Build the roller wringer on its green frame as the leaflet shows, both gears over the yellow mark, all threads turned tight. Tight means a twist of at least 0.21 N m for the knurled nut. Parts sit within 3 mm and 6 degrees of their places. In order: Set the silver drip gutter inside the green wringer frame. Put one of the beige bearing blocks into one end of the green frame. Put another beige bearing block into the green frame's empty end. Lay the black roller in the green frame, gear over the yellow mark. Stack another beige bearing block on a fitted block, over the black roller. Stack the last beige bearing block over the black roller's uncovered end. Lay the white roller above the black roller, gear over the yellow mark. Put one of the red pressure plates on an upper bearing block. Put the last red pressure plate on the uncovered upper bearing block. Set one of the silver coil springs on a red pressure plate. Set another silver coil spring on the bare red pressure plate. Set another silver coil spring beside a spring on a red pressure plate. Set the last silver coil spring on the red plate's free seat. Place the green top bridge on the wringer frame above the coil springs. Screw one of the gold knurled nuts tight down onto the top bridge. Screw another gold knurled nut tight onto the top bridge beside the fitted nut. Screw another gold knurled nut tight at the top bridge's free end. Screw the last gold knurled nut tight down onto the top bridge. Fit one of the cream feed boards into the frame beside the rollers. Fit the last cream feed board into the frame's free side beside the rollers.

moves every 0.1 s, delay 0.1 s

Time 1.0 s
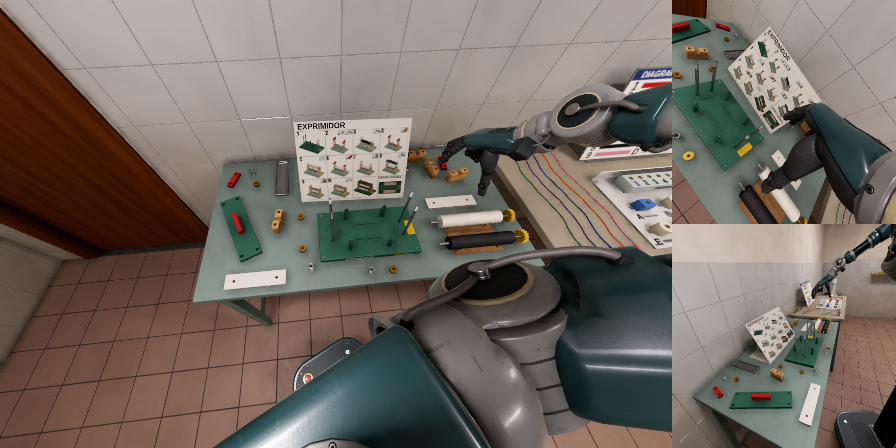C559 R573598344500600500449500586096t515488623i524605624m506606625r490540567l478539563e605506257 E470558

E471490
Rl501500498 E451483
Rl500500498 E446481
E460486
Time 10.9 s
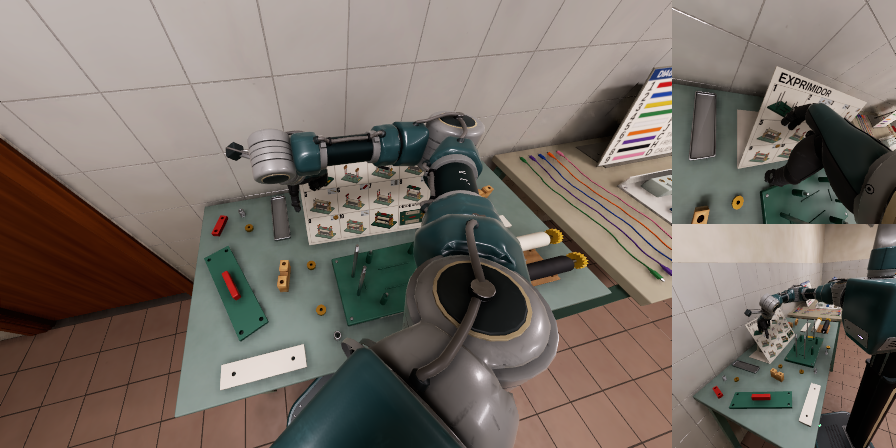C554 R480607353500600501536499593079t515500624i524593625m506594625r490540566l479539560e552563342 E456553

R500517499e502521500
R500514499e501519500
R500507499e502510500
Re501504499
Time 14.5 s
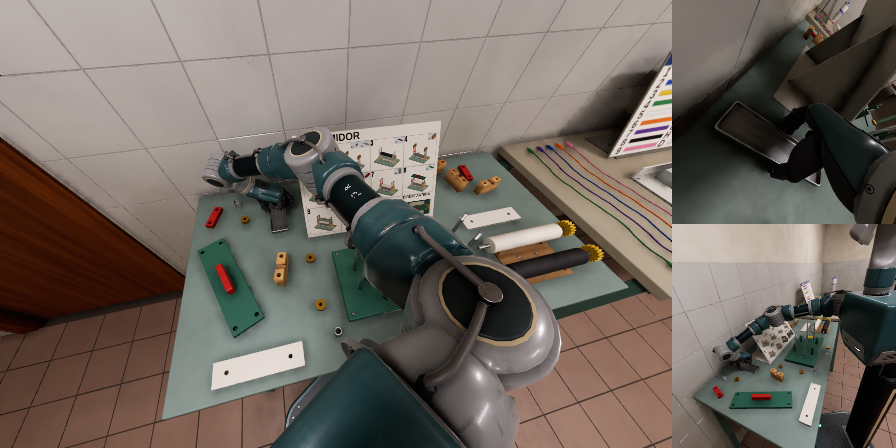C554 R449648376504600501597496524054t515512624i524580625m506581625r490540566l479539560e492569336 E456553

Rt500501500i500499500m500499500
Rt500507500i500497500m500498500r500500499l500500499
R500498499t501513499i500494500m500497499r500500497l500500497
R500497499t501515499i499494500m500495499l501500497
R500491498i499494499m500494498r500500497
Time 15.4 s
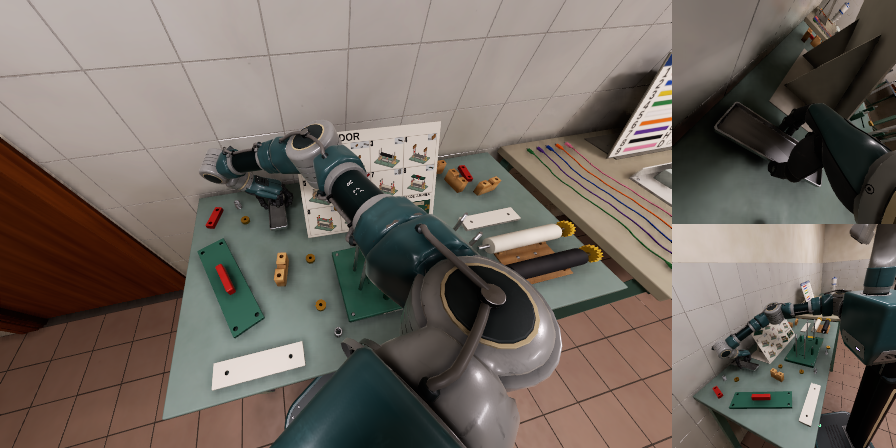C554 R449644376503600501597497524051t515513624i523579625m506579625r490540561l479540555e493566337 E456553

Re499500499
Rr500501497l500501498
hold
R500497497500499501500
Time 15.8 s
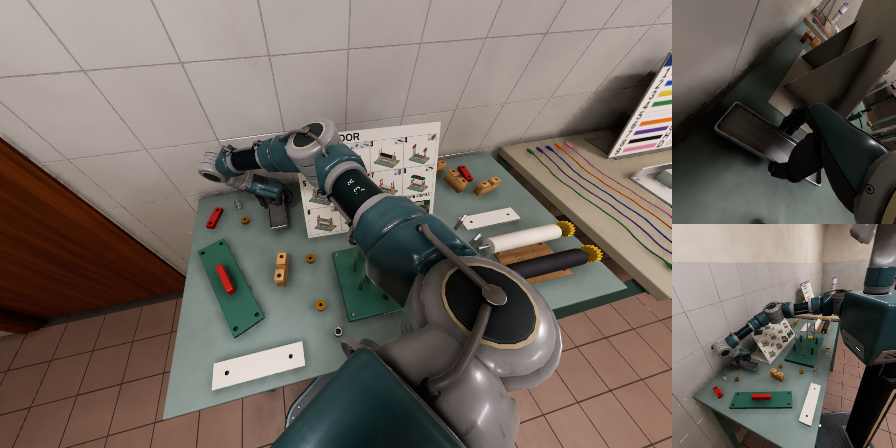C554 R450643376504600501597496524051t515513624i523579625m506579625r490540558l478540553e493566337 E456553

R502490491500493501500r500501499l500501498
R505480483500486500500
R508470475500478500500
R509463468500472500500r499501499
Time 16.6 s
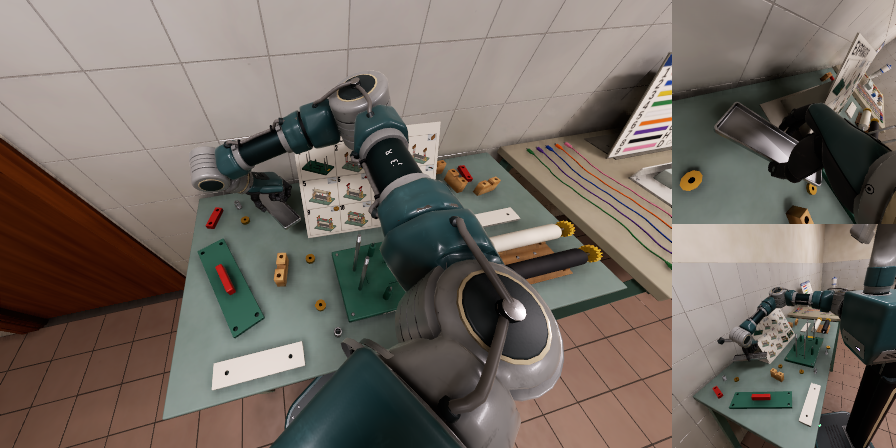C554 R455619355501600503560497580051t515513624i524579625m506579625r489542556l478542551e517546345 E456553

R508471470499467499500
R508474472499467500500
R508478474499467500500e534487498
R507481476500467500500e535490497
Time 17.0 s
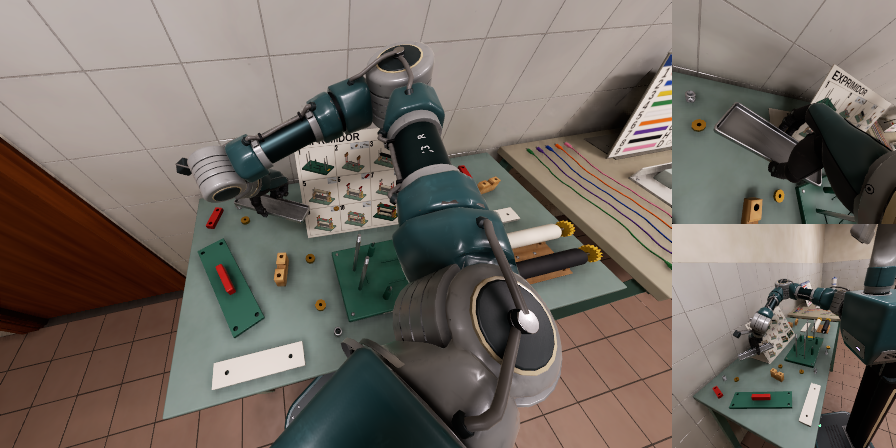C554 R458609345500600503520497598051t515513624i524579625m506579625r489542556l478542551e531539344 E456553

R506484477500468500500e535494496
R506486479499468500500e539499495
R506488481499467500500e541503493
R506491482500467500500e542506492
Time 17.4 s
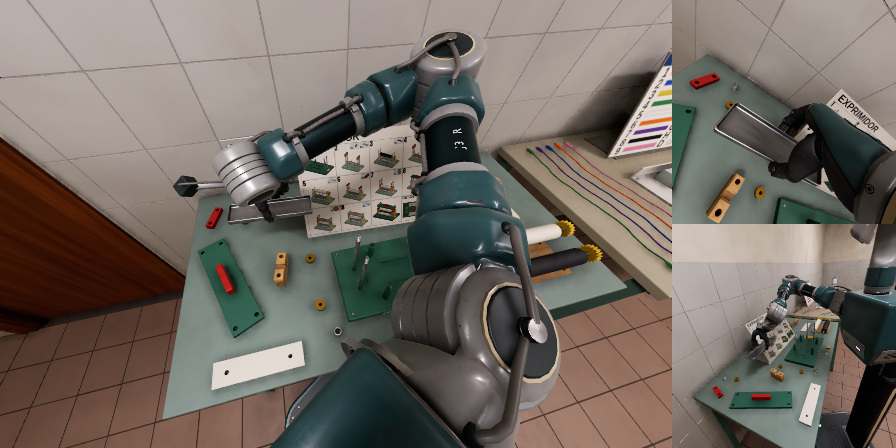C554 R461602336498600503471497596051t515513624i524579625m506579625r489542556l478542551e546537342 E456553

R506494483500467500500
R505496484500467500500
R505497486500467500500
R505498486499467500500
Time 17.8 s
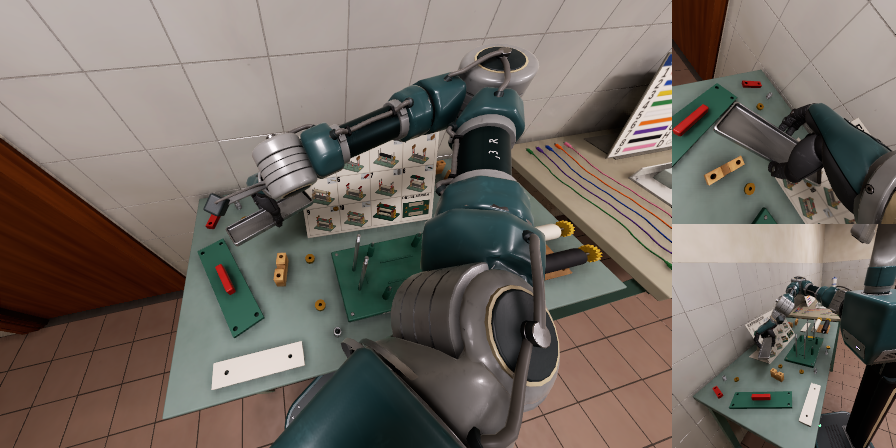C554 R463600329497600502429497570051t515513624i524579625m506579625r489542556l478542551e562542338 E456553

R504499486499467500500
R504499487500467500500
R505499487500466500500
R505499487500466500500
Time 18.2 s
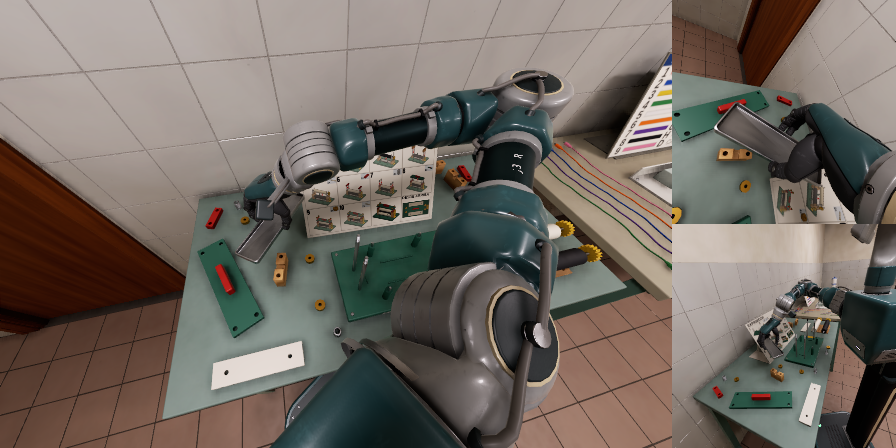C554 R466599323497600500402497521051t515513624i524579625m506579625r489542556l478542551e572547334 E456553

R505499487500467500500e508501495
R504499486500467500500
R504498486500466500500t502514498r500501500
R505498487500466500500
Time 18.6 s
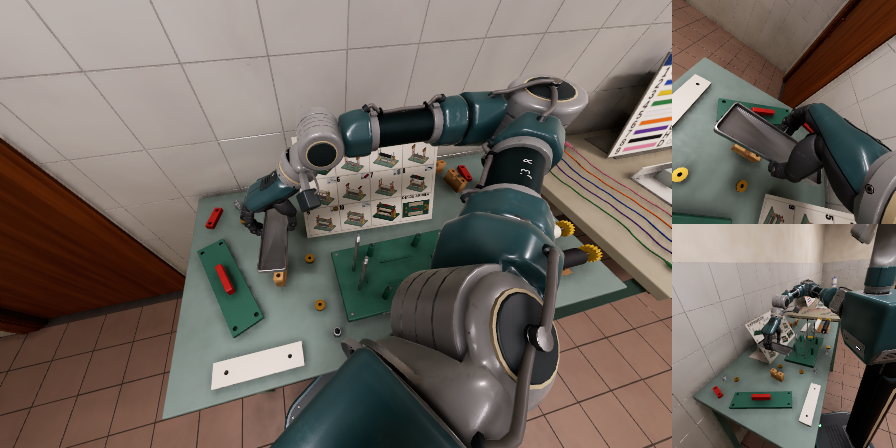C554 R467599319497600499402497478051t515513624i524579625m506579625r489542556l478542551e573547333 E456553

R505497487499466500500
R506497487499466500500
R506496487500467500500
R506495487500467500500e481492508
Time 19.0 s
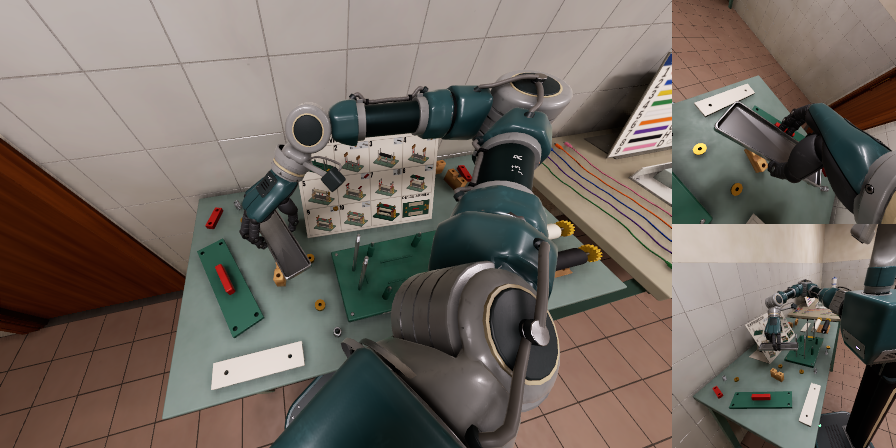C554 R470598314498600497425497434051t516513624i524579625m506579625r490543556l478542551e567546336 E456553

R505494488500466500500
R505493489500466500500
R506493488500467500500
R507493488500467500500
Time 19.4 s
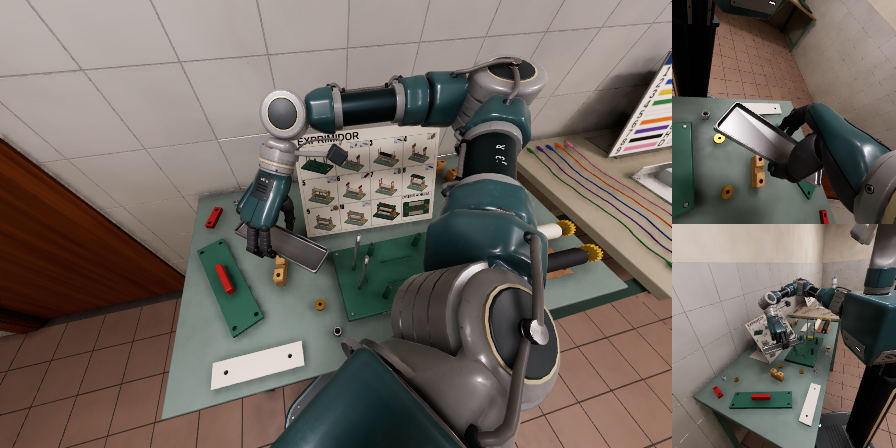C554 R473595308500600497472497404051t516513624i524579625m506579625r490543556l478542551e557542340 E456553

R507492489500467500500t500514498e475492507
R507491490501468499500e475491506
R506491490501470499500e476493505
R506492491500472500500e478494503
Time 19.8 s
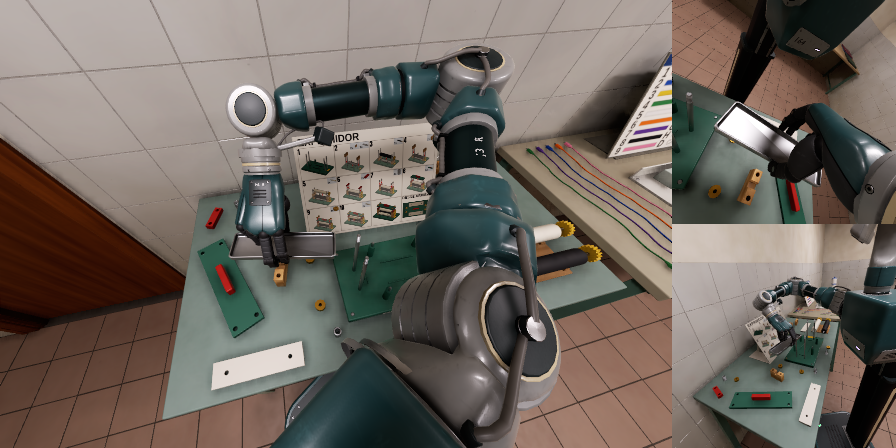C554 R476592305501600498520498402051t515513624i524579625m506579625r490543556l478542551e546539343 E456553

R505493493500477500500e483494502
R504494494500482499500e486494501
R503496495500488499500e491498501
R502497497500493500500e495499500
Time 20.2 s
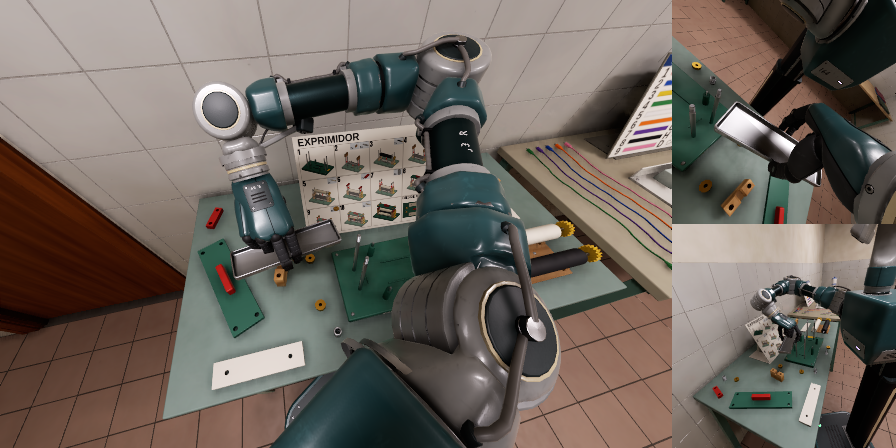C554 R478589303502600498545497411051t515513624i524579625m506579625r490543556l478542551e539537344 E456553

hold
R500499498
hold
hold
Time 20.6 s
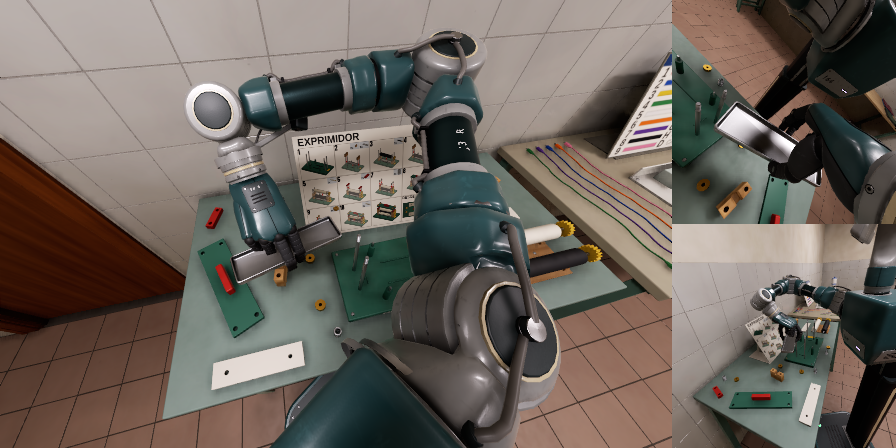C554 R478589302502600498549497413051t515513624i524579625m506579625r490543556l478542551e539537344 E456553

hold
B498495496
B494486488
B489476478
B484467470
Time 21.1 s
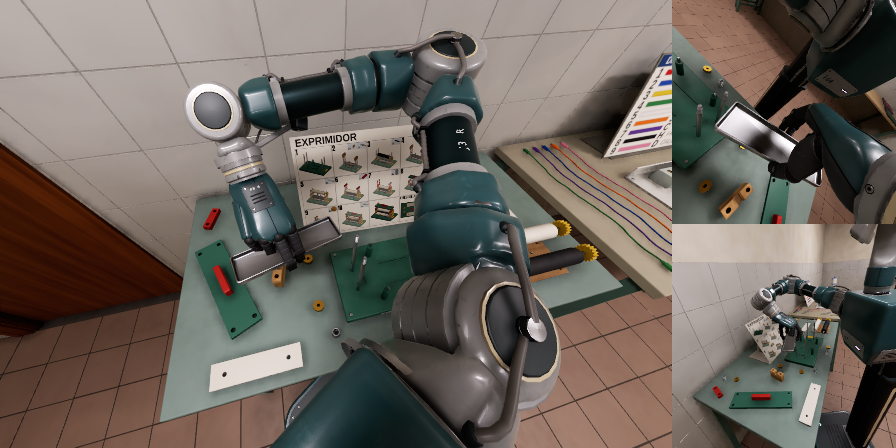C554 R479589303502600498549497413051t515513624i524579625m506579625r490543556l478542551e541537344 E456553

B481460463
B479456460
B478454458
Rt499514499i500492499 B479455459
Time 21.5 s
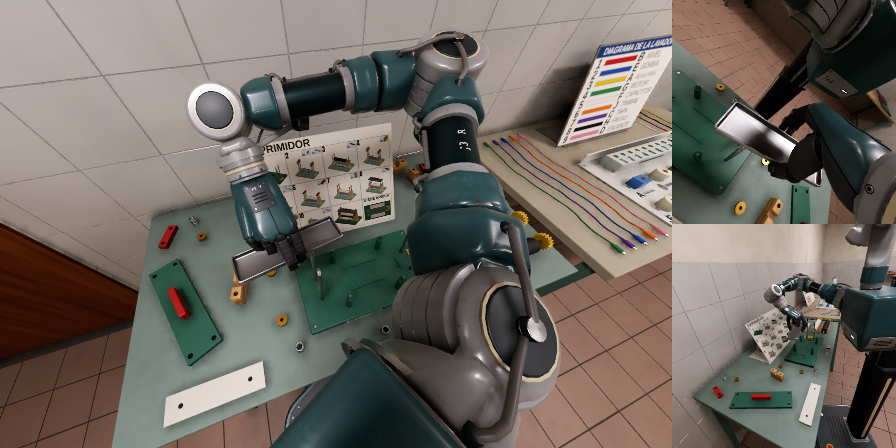C554 R479589302502600498549497413051t515513624i524579625m506579625r490543556l478542551e544537344 E456553

B481459462
B484465468
B487473475
B491482483
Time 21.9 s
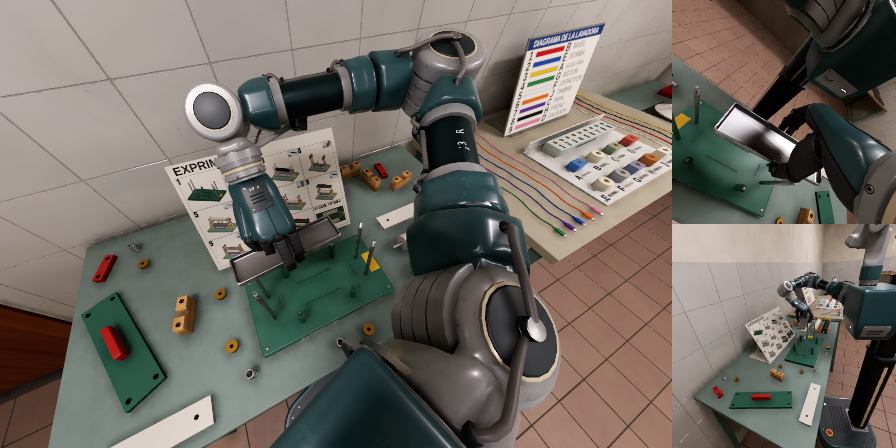C554 R478589302502600498549497413051t514513624i524579625m506579625r490543556l478542551e540537343 E456553

Rt502514498i499493499 B496492492
hold
hold
R501511499 B500499500
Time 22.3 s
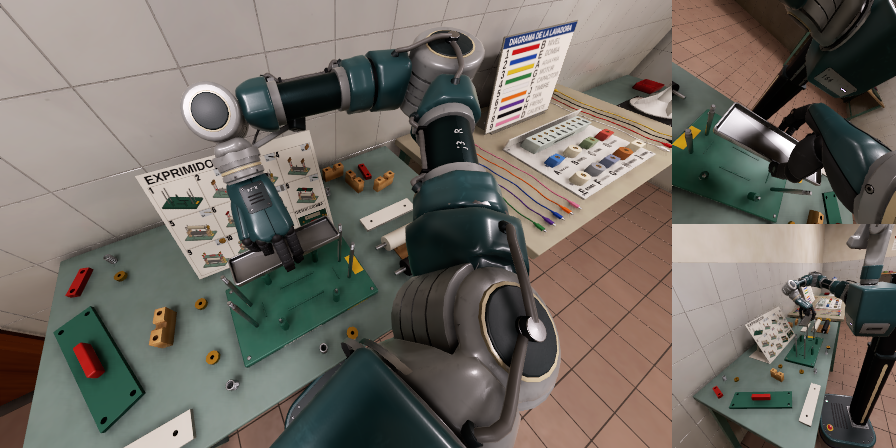C554 R478589302502600498549497413051t515513624i524579625m506579625r490543556l478542551e538537344 E456553

R504525500
R505539500
R503547500e498518503
R500548499e497518503
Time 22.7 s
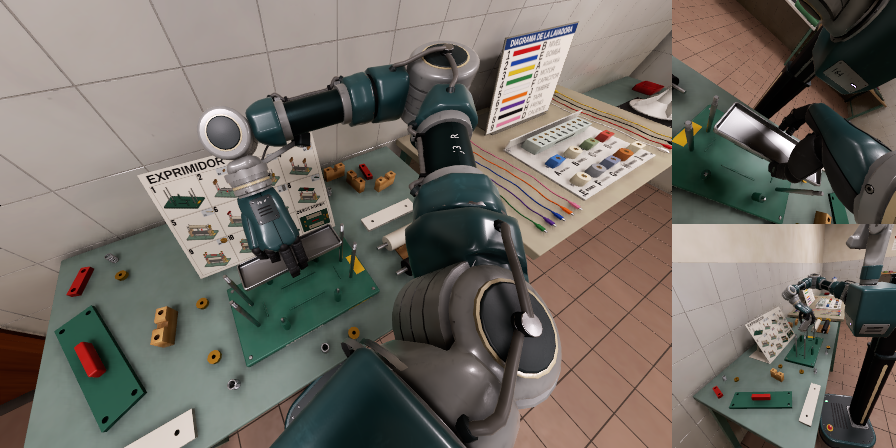C554 R479602303502600498549497413051t515513624i524579625m506579625r490543556l478542551e538543345 E456553

R500543499501500500500e495516502
R502535499
R502527499
R501518499
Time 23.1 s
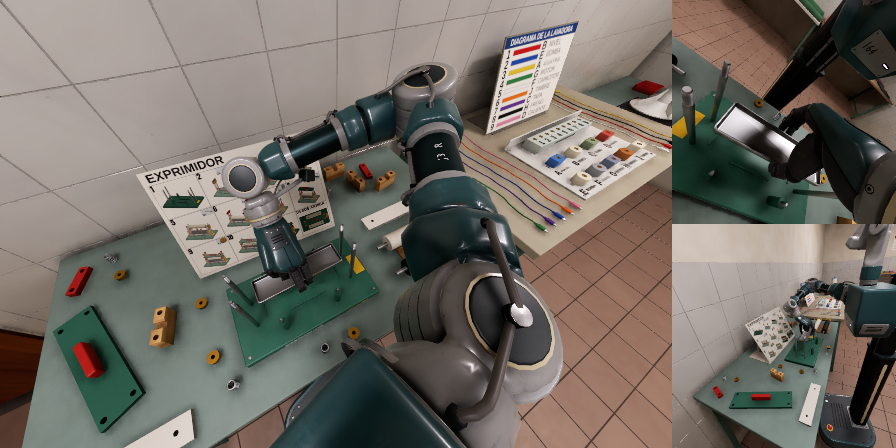C554 R480619303502600498549497413051t515513624i524579625m506579625r490543556l478542551e536549346 E456553

R500511499
R500505499
hold
hold
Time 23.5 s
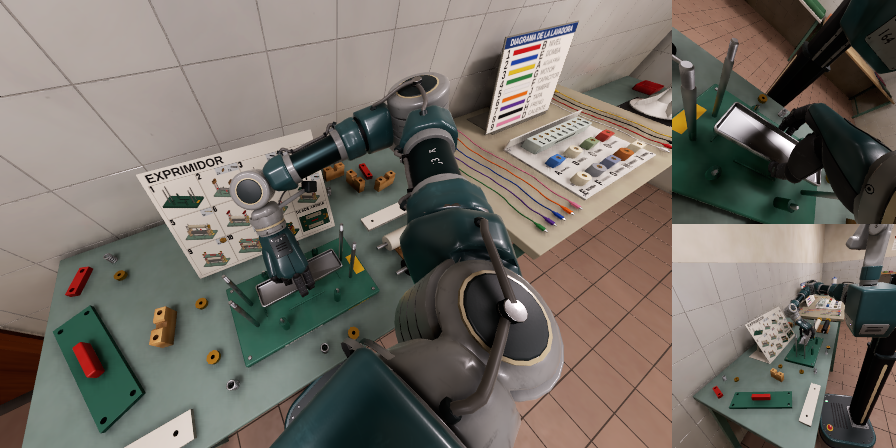C554 R480624303502600498549498413051t515513624i524579625m506579625r490543556l478542551e536551346 E456553

R500499498
Rt502514499
hold
hold
R500499498
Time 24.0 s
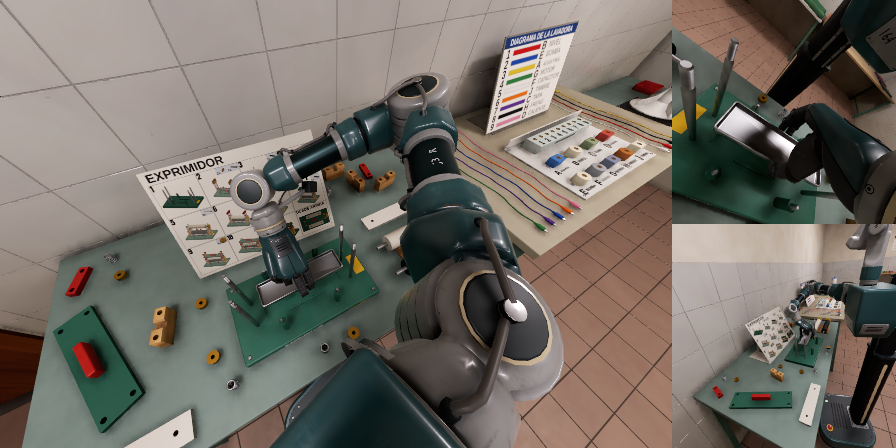C554 R480624303502600498549498413051t516512624i524579625m506579625r490543556l478542551e536551346 E456553

hold
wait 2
R498509498500500501500
R497518497499500503500
R498523498e497510501
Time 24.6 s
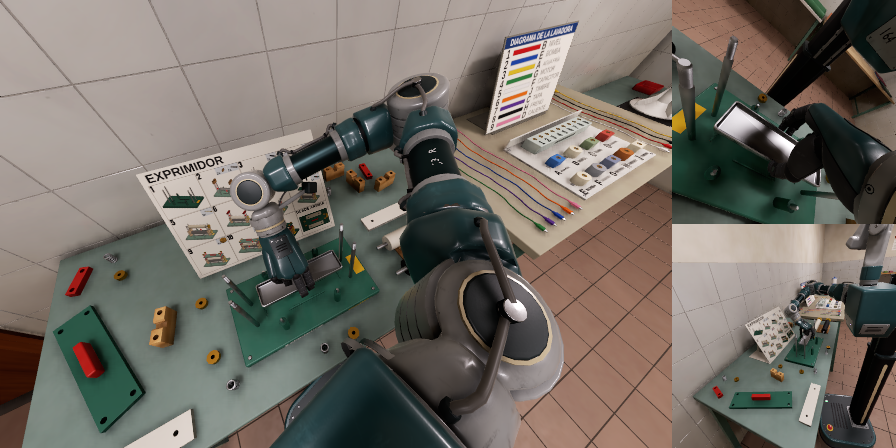C554 R479627302500600498549498413051t516512624i524579625m506579625r490543556l478542551e535553346 E456553

R499524499e494509500
R499524498e494510500
R500522498e495510500
R501516499
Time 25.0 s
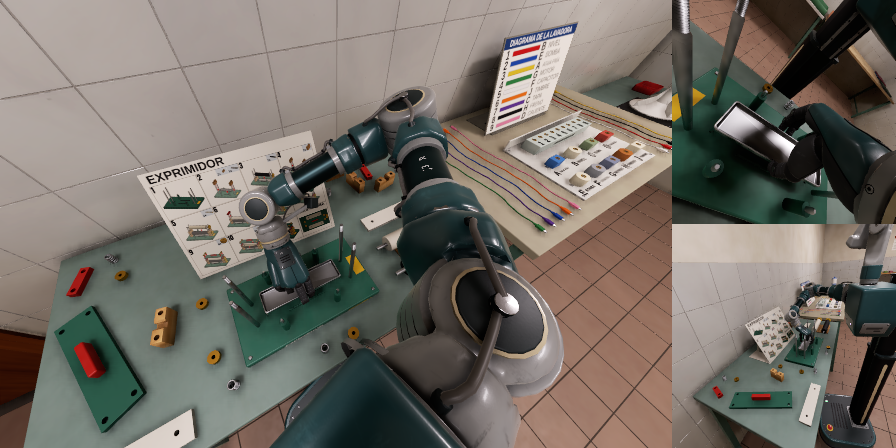C554 R478638302500600497549498413051t516512624i524579625m506579625r490543556l478542551e533559346 E456553

R501511499
R500507499
R500506498
hold
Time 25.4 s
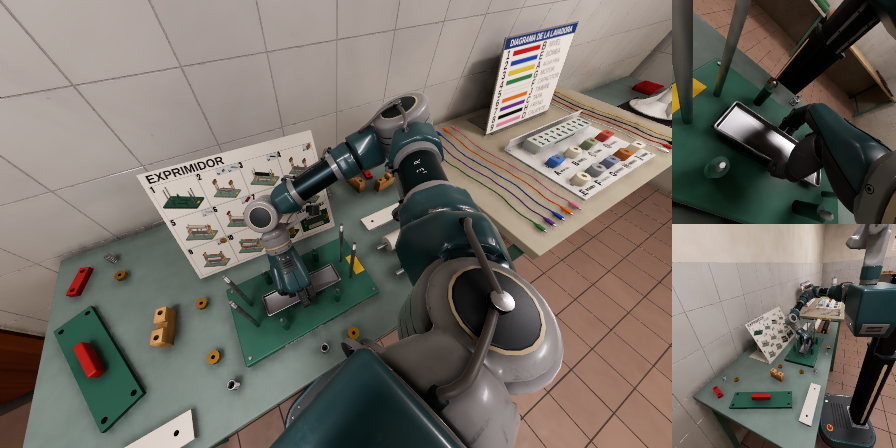C554 R479642302499600497549498413051t516512624i524579625m506579625r490543556l478542551e532560346 E456553

R500501499
R500500499
hold
Rt500511499i500495500m500495499
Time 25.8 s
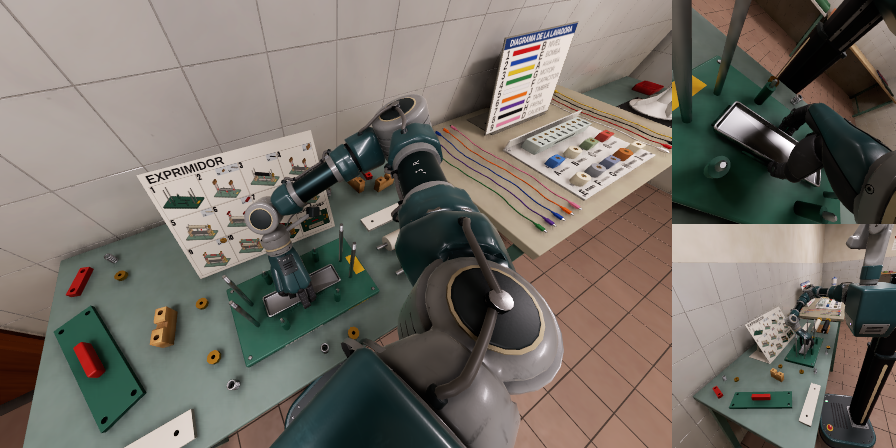C554 R479643302499600497549498413051t516512624i524579625m506579625r490543556l478542551e532560346 E456553

Rt500504500i500498500m500498500
R500497499t500499500i500501500m500501500
R500488499t500498500i500501500m500501500
R499477499t500498500i500502500m500502500
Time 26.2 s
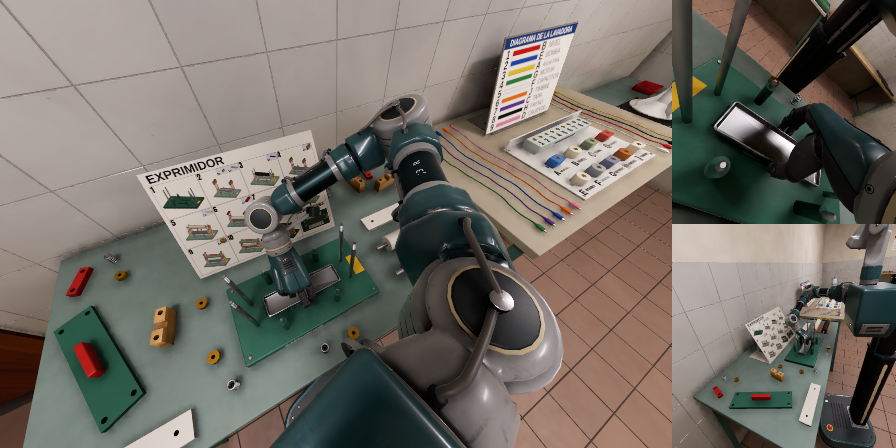C554 R479641302499600497549498413055t515511625i524580625m506580626r490543556l478542551e533559346 E456553

R497464499500502499500t500498500i500502500m500503500
R494454498501506498500t500495500i500507500m500507500r500498504l500499501
R484448495502514496500t500496500r500499504l501498505e499473499
R474446492502521494500r501497505l500499504e491471499
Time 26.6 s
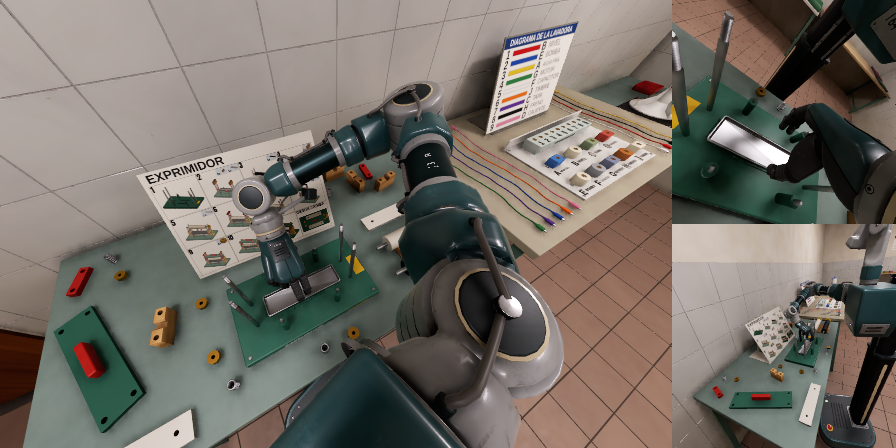C554 R474618302503600499535498406065t515506625i524586625m506586626r490541560l478540554e534550346 E456553

R467447491502525493500r500499506l501498504e488475499
R464451491502528492500l501499505e485477498
R459462490501529491500l501499504e477480497
R453475489500529491500t500501500r500500502l500500502e470485496
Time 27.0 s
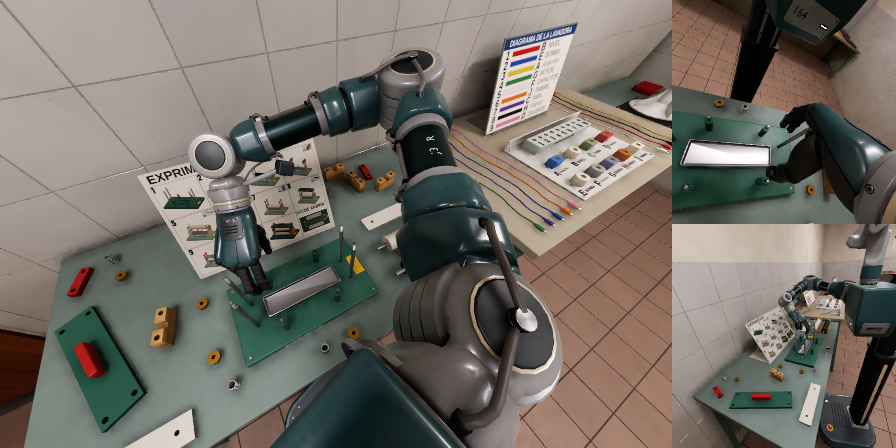C554 R458600298515599497494498400066t515506625i524587625m506587626r490540565l479539559e526540345 E456553

R447493489500529491500l500500501e465493496
R443508490499528492500e460501495
R442520490498527493500e459509494
R443526491497526493500e459513492
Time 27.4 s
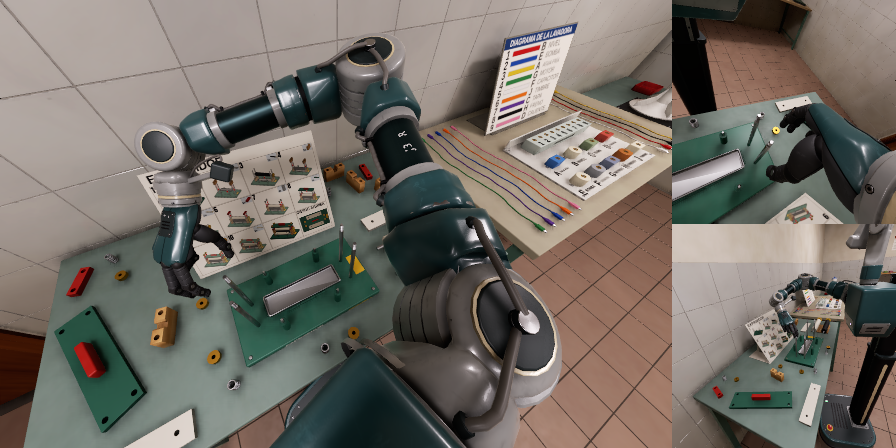C554 R437603294524596488459499409065t515507625i524587625m506587626r490540566l479539559e509539342 E456553

R444528493496526494500e462516491
R445529495496527495500e467527492
R447531499495529495500
R449533503494529495500e475534491
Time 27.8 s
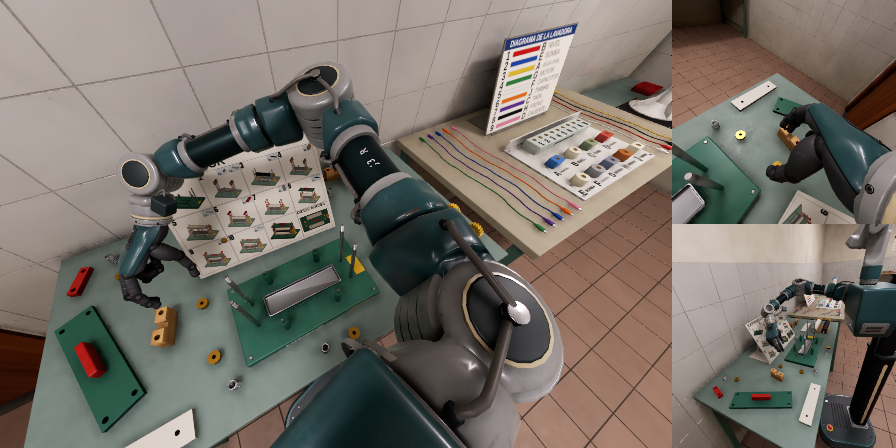C554 R413615292525592471426499433065t515507625i524587625m506587626r490540566l479539559e494549338 E456553

R454531505494527496500e478533490
R460529505495524497500e482528490
R470525503496520498500
R479522500497514499500
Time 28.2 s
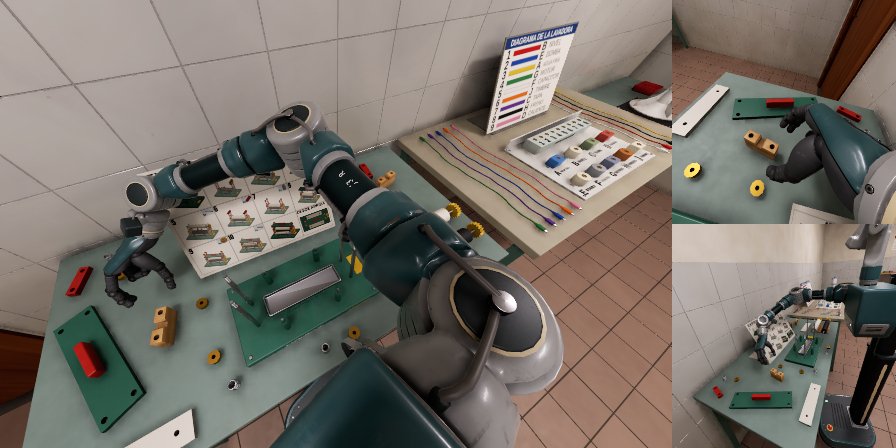C554 R395626293518588455407500463065t515507625i524587625m506587626r490540566l479539559e486560334 E456553

R490518498499508499500
R497512496500503500500
R501506497
hold
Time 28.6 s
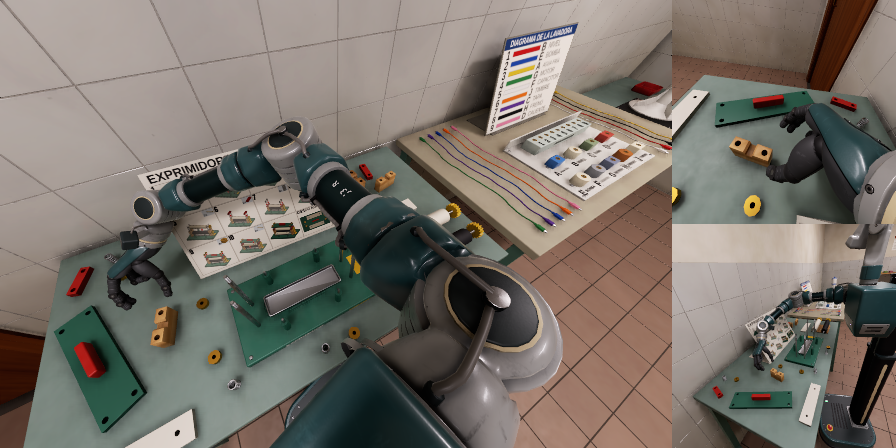C554 R392631292515587452405500470065t515507625i524587625m506587626r490540566l479539559e484563333 E456553

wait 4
R500500499
hold
hold
R504508494500501500500t500502500i500497500m500497500
R508516490t500504500i500495500m500495500
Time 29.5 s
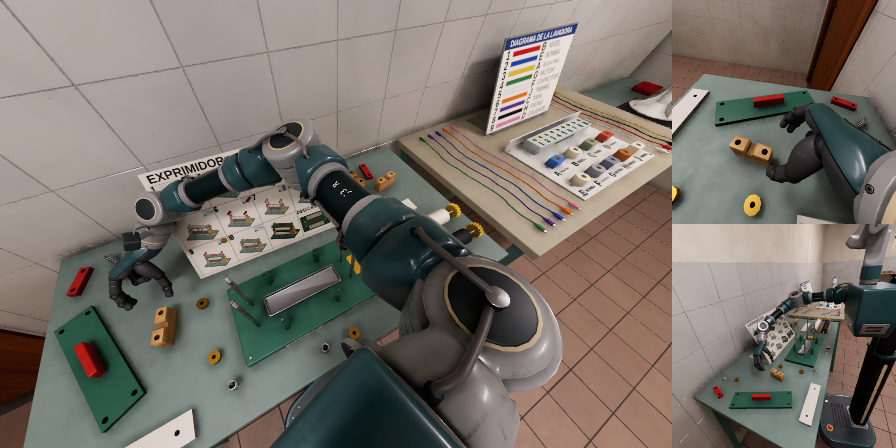C554 R392632292515587453405500470065t515507625i524587625m506587626r490540566l479539559e485564333 E456553

R509521487500501500500t500504500i500495500
R507520488t499504500i500495500m500495500e501508499
R505517489t499504500i500495500m500495500
R503513491t500504500i500495500m500495500
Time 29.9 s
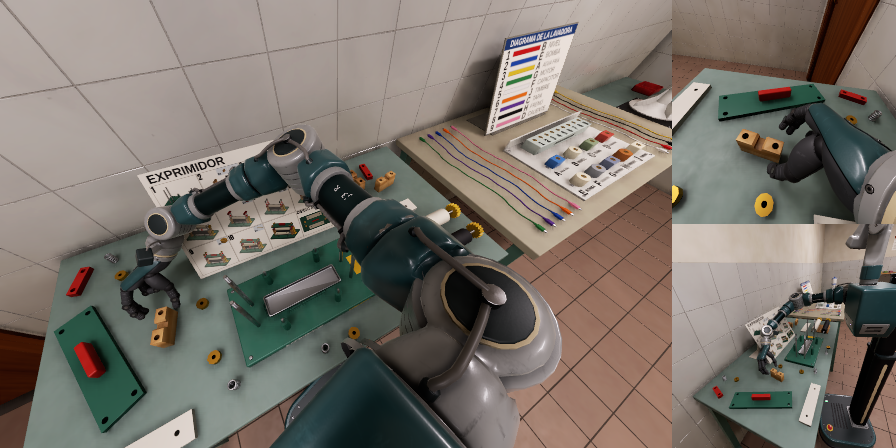C554 R396641287514587452404500471054t515512625i524580625m506580626r490540566l479539559e485567333 E456553

R502510492t500504500i500495500m500494500
R502507495t500504500i500495500m500494500
R501504497t500504500i500495500m500494500
Rt500504500i500495500m500494500
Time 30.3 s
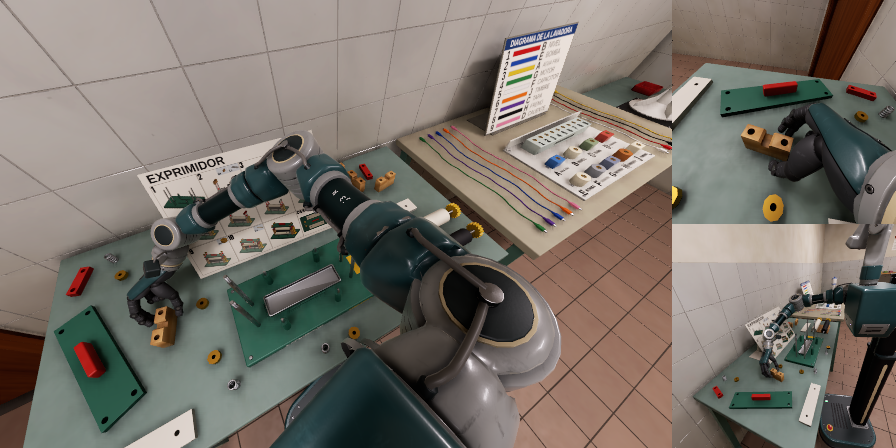C554 R397644285514587452404500471044t515516625i524575625m506574626r490540566l479539559e485569332 E456553

Rt500505500i500495500m500494500
Rt500505500i500495500m500494500
Rt500505500i500495500m500494500
Rt500505500i500495500m500494500
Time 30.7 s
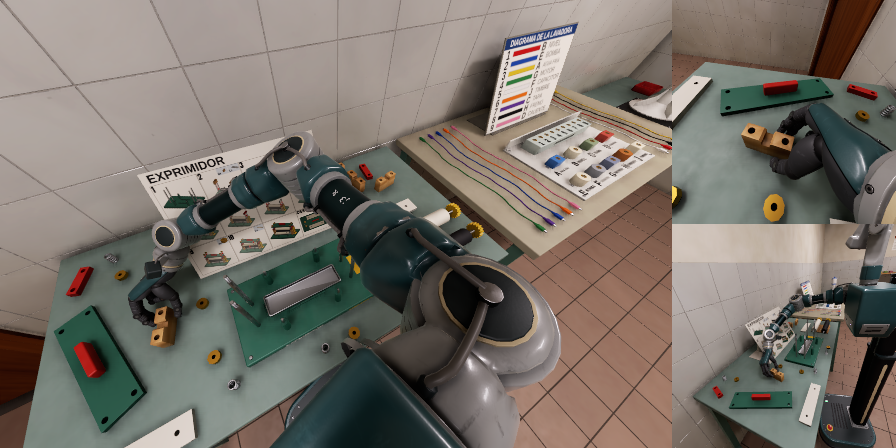C554 R396644285514587452404500471032t515521625i524569625m506567626r490540566l479539559e485569332 E456553

Rt500505500i500495500m500494500
Rt500505500i500495500m500494500
Rt500505500i500495500m500494500
Rt500501500i500495500m500499499
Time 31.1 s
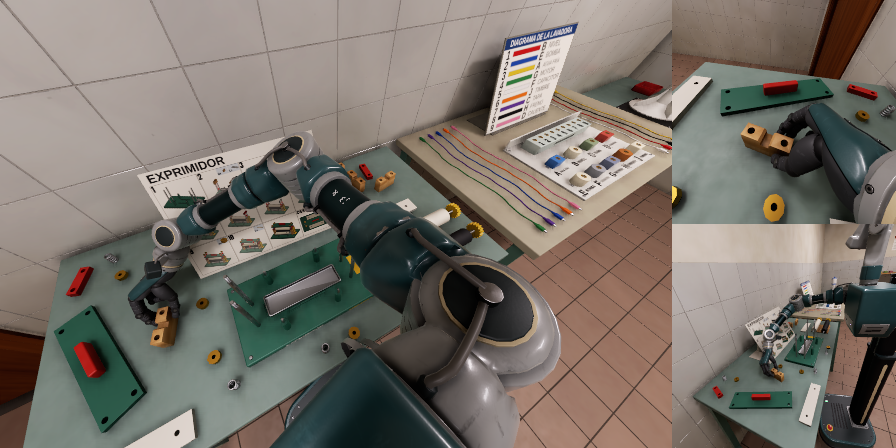C554 R396644285514587452404500471022t515525625i524563626m506561626r490540566l479539559e485569332 E456553

Ri500494500
Rt500511497i499497498m500494497r500500499
R500499499t501520494i498494497m500490496r500500497l501501498
R500497499t502526492i498491496m499487495
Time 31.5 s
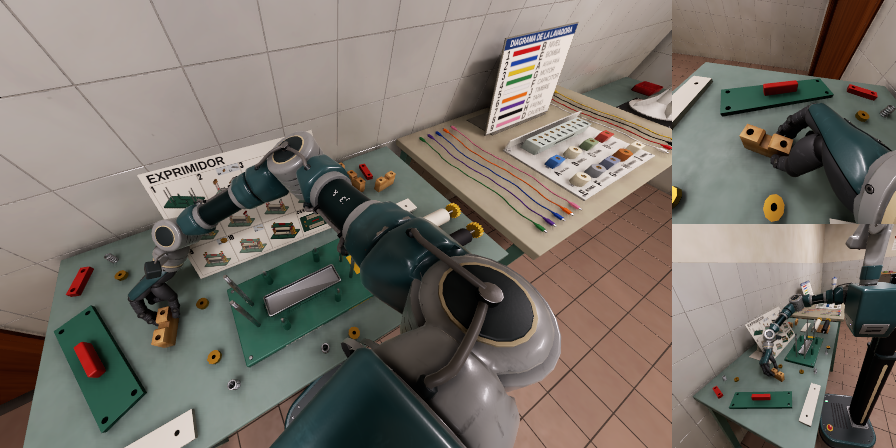C554 R396644285514587452404500471019t515526625i524561625m507560625r490540565l479539559e485569332 E456553

R500491498r500500497l501500497
R500486498t502523493r500500497l500500497
R500487499
R500491499r500500497l500500498
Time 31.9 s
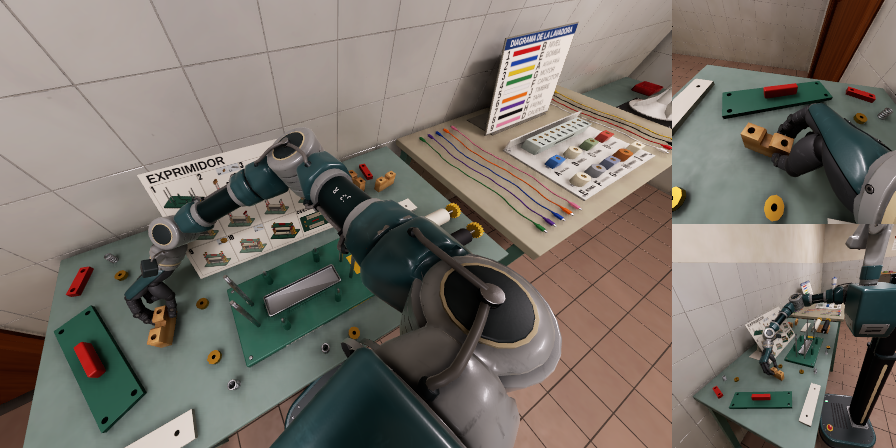C554 R396640285514587452404500471018t515527624i524561625m506560626r490540562l479539556e486566333 E456553

R500495498r500501497l500501498
hold
R500499499r500501497l500501498
hold
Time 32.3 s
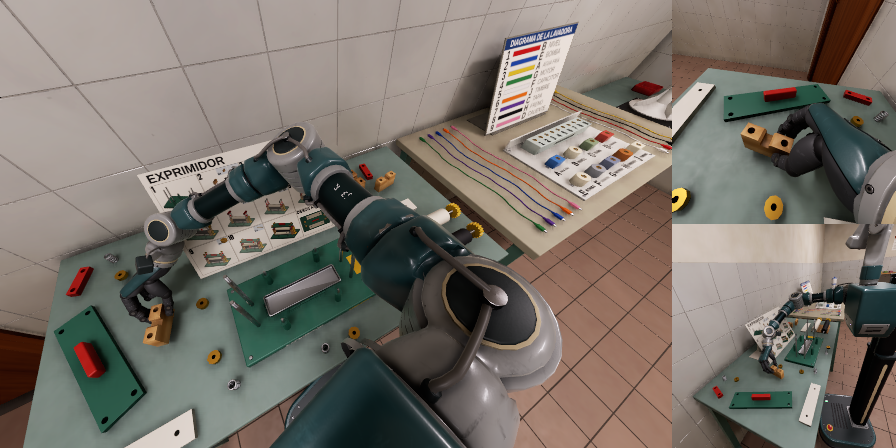C554 R396639285514587452404500471018t515527624i524561625m506560626r490541559l479540553e486566333 E456553

R502498499
R510490500m500488495r500501499l500501498
R520479502500499500500e516481511
R532466504500497500500e528471516
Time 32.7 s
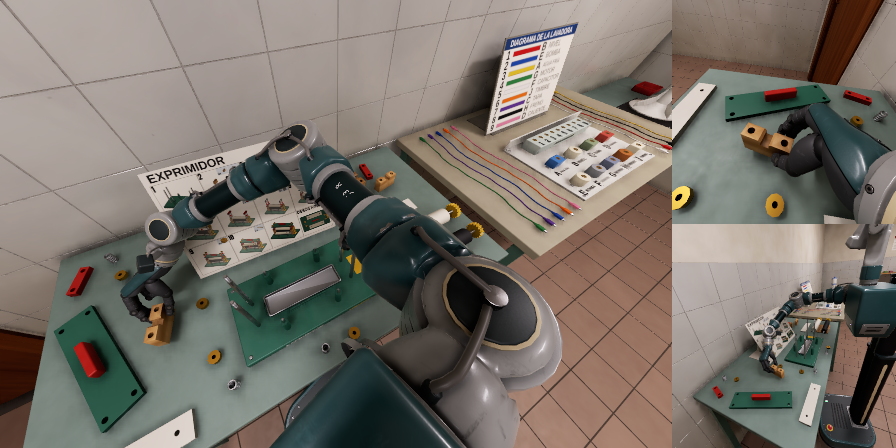C554 R400636286514587452404500471018t515527624i524561625m506560626r490541557l478541551e490561336 E456553

R540457504500496500500r499501499
R544454504500495500500
R545453504500495500500e545471513
R544451503500494500500e545471509
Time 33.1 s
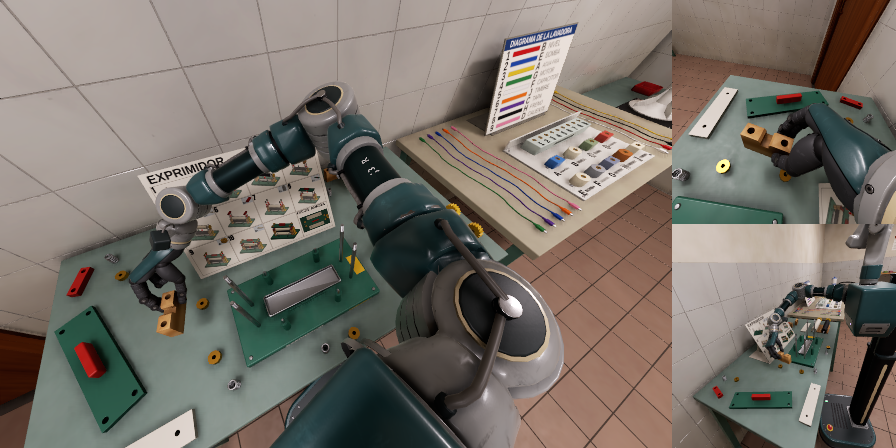C554 R417618288516587453406499466018t515527624i524561625m507560626r490542556l478542551e507548343 E456553

R543451502500492500500e544478506
R542456502500491501500e540485503
R540461504499491501500e540490502
R535470505499492500500e532494500
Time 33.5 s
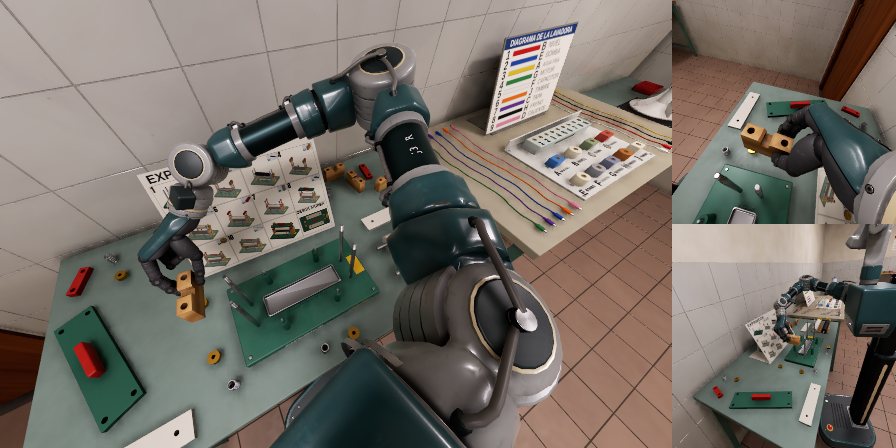C554 R435598290519588456410497456018t515527624i524561625m507560626r490542556l478542551e526539345 E456553

R529481505500494500500
R518494503500496500500
R509503501500497499500
hold
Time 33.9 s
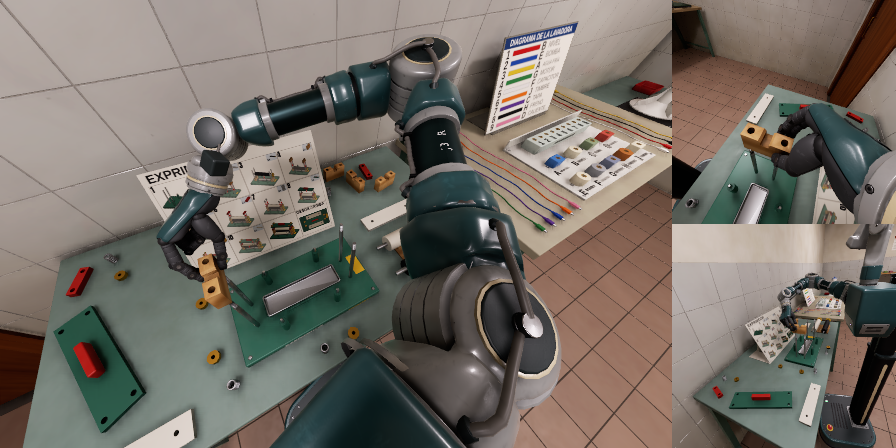C554 R446592292522588457414497449018t515527624i524561625m507560626r490542556l478542551e533539345 E456553

R500502499
hold
hold
R501504497500501500500
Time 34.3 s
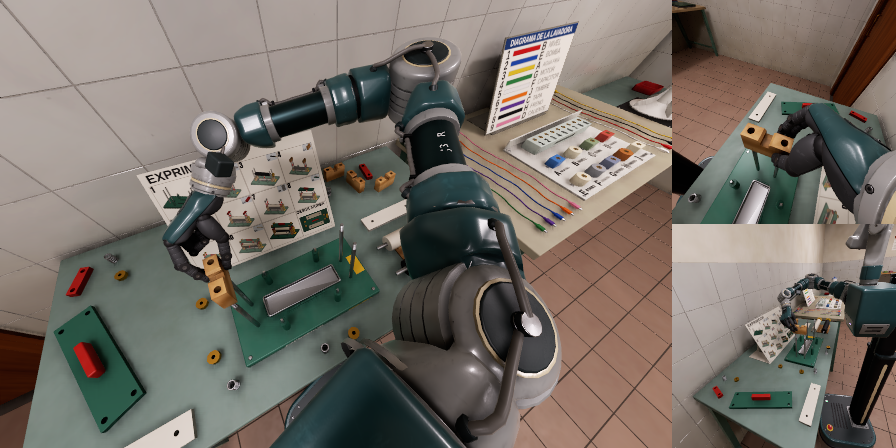C554 R446593293523587457414497448018t515527624i524561625m507560626r490542556l478542551e533540345 E456553

R501508496501501501500
R500511497
R500512498
R500513499
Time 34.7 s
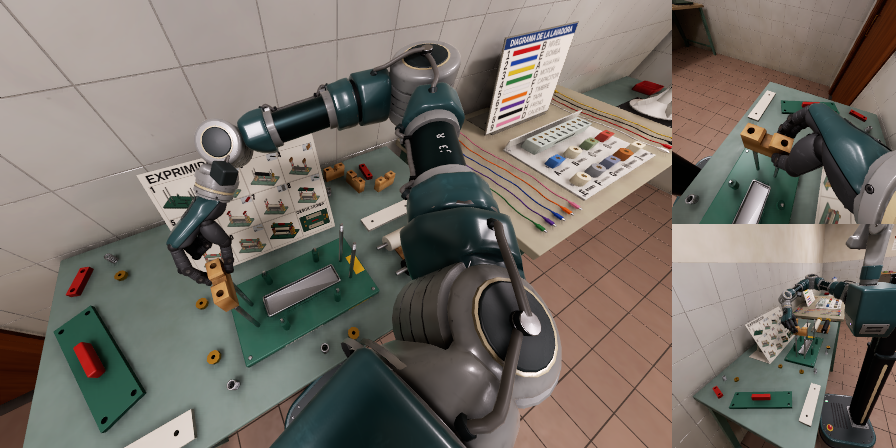C554 R446598292522588458414497449018t515527624i524561625m507560626r490542556l478542551e533541345 E456553

R500513499
R500513498
R500515498e499504501
R500523499e496508501
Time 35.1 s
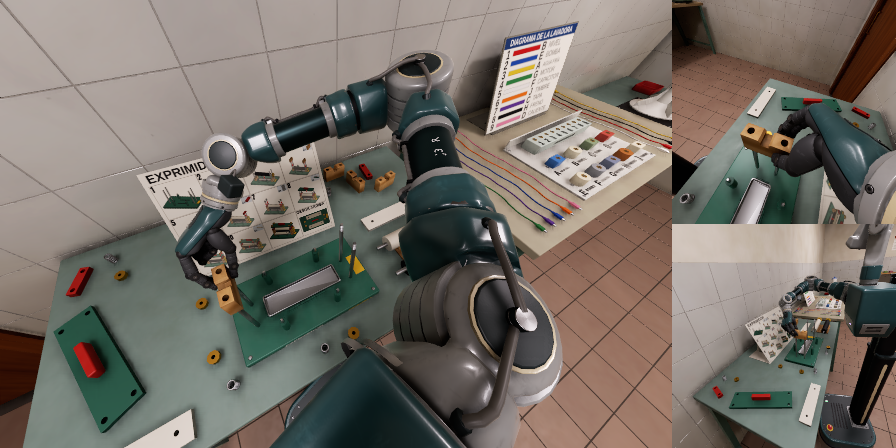C554 R446603292522588458414497449018t515527624i524561625m507560626r490542556l478542551e532544345 E456553

R500530499e496513502
R500535499e496517502
R500536499e493519501
R500536498e494518501
